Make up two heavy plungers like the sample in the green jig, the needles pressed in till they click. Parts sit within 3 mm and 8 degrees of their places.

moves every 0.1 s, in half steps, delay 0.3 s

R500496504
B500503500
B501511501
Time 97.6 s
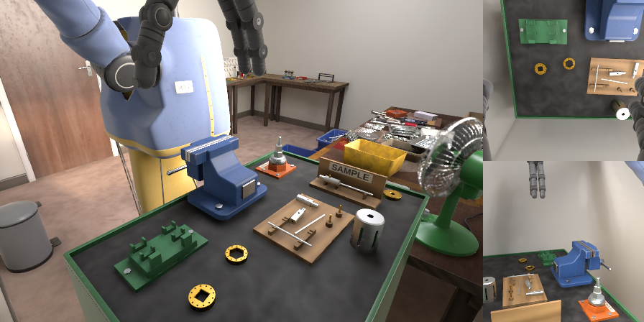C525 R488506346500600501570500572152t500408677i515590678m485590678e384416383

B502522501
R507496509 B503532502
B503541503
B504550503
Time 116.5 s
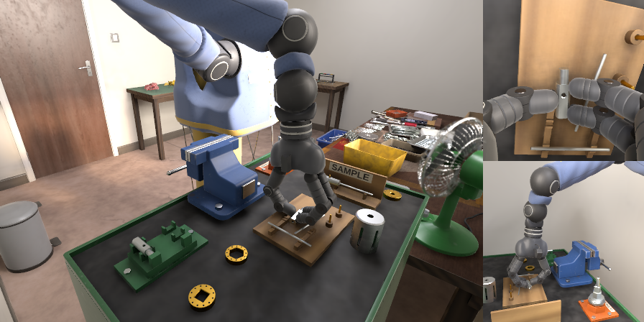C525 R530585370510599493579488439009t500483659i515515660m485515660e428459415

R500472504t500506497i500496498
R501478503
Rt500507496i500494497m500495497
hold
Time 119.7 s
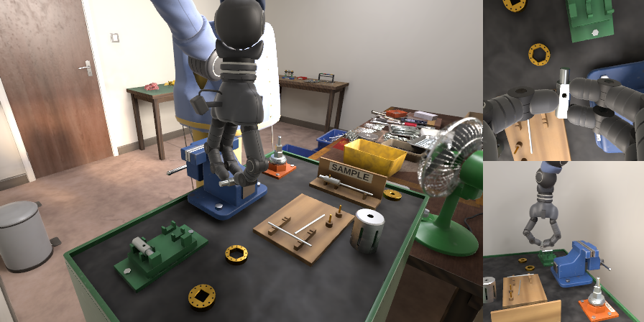C525 R496558360497599489438506578008t500484659i515515661m485515660e427423441

R466494494504422514500e491508495
R465498493504422514500e491508495
R465500493504422514500e488512493
R466504494505422515500e486516489
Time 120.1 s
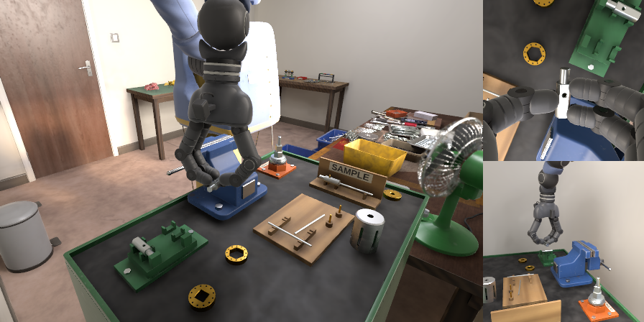C525 R489559359494599489407499538008t500484659i515515661m485515660e425423442

R466506494506422513500e484520488
R463514492506422513500e493512491
R458522492506428513500
R458540492504450509500
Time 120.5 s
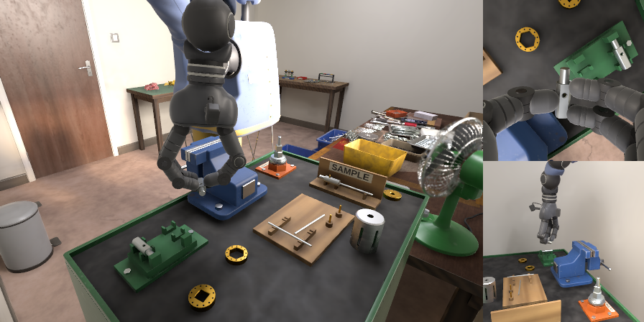C525 R481559356491599488405488473008t500484659i515515661m485515660e422424442

R463556492501474505500
R474552496501490503500
R489532498
R498512503
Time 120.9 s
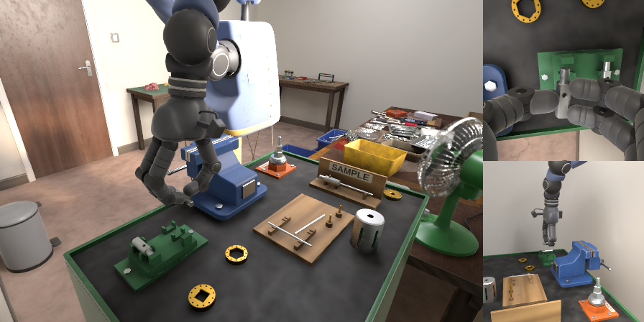C525 R472565354489599488431484430008t500484659i515515661m485515660e421425442

hold
R501496505498500499500
R500496504
hold
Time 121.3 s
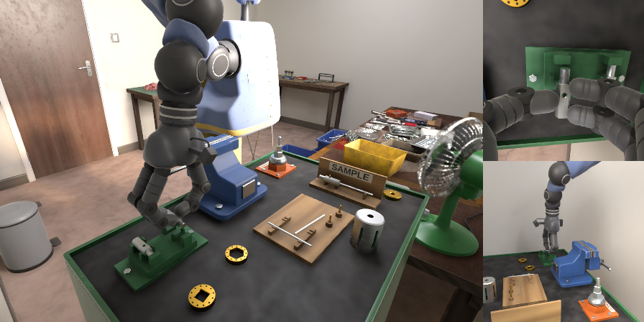C525 R469574353488599488434484426008t500484659i515515661m485515660e420429438

hold
hold
R499498502
R499500502497498501500
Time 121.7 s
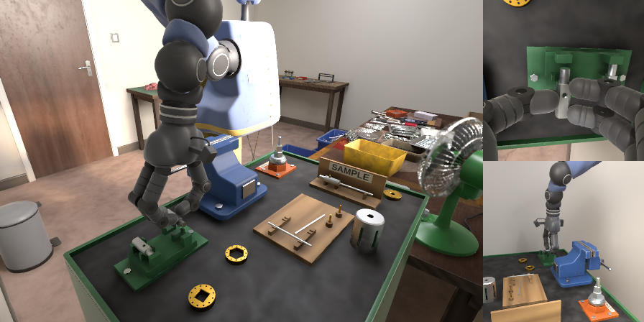C525 R469574353489599488434484426008t500484659i515515661m485515660e420429439

R498504503495498504500
R498506503492500505500
R499510502492500505500
R500512504495500504500
